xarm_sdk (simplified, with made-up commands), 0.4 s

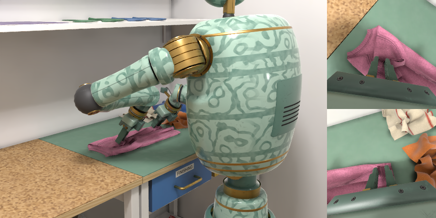R 503 -133 829, 67 0 -74, 0 -100 1, 20. L 453 131 838, 50 20 -84, 37 -93 0, 19. Base. Camera -598 1112 1312, 63 -74 -24, -76 -65 0
right.set_servo_cartesian([503.4, -132.5, 828.8, 179.5, -42.1, 0.5])
right.set_gripper_position(151)
left.set_servo_cartesian([453.0, 131.2, 837.9, -179.8, -32.4, 21.5])
left.set_gripper_position(144)
base.move(0.0, 0.0, 0.0)

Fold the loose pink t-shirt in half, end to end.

right.set_servo_cartesian([500.2, -132.8, 833.3, 179.5, -42.3, 0.4])
right.set_gripper_position(222)
left.set_servo_cartesian([447.9, 130.2, 840.7, -179.8, -32.4, 22.0])
left.set_gripper_position(231)
